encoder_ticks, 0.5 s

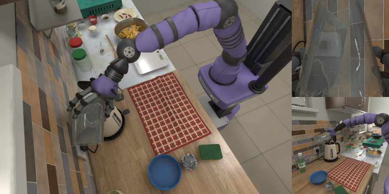R joints -7 29 -7 72 43 31 -36, 797 106 295, 77 33 -55, 58 1 82, 101, tips 18 -60 148, 18 57 148, -18 61 149, -18 -64 148. Torso joints 515. Camera 686 411 825, -15 -47 -87, -92 38 -4
1968,2379,1966,2868,2540,2396,1636,101,18,-60,148,18,57,148,-18,61,149,-18,-64,148,515

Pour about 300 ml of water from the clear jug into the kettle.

2039,2365,2044,2908,2645,2368,1549,86,18,-22,147,16,-5,136,-20,17,150,-20,-17,150,515
